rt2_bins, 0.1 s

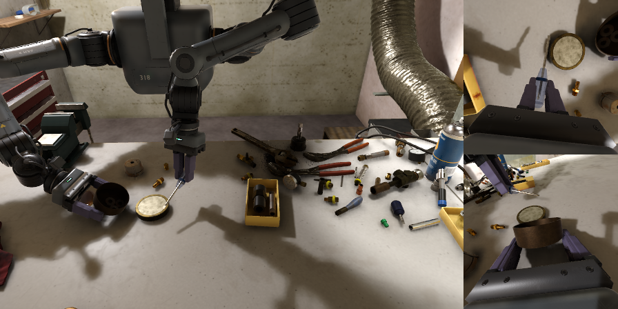R 519 -96 27, 15 90 -41, 99 -17 0, 81. L 465 104 76, 21 -10 -97, -42 -91 0, 22. Base. Camera 1095 251 555, -83 -2 -55, -1 100 -2

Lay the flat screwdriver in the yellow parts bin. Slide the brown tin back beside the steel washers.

0 134 132 134 128 128 128 61 129 138 134 126 127 132 255 128 128 128
